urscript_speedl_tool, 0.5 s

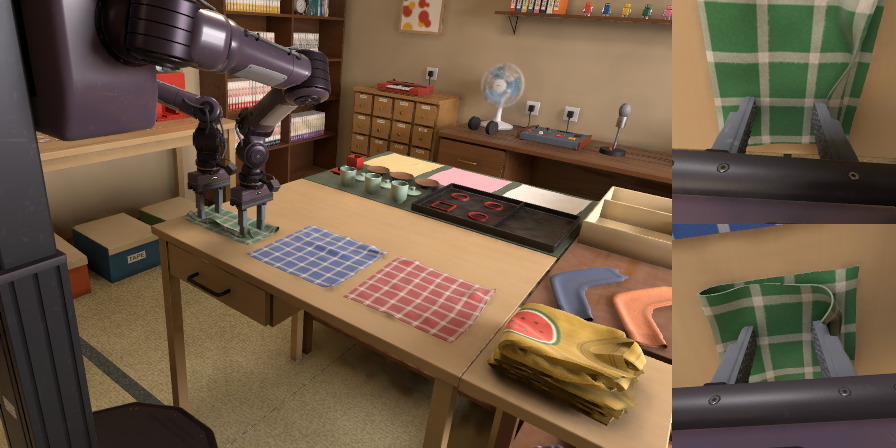R -192 538 1198, -1 100 -1, -62 -1 -79, 50. L -328 537 1297, -1 100 -2, -62 -2 -79, 50. Base. Camera 1332, 2 39 92, 100 -6 0

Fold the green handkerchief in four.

speedl(in_tool([0.000, 0.014, 0.000, 0.00, 0.01, 0.00]), a=5) # right
rq_move(109) # right
speedl(in_tool([0.000, 0.014, 0.002, 0.00, 0.00, 0.00]), a=5) # left
rq_move(109) # left
set_base([0.000, 0.000, 0.000])
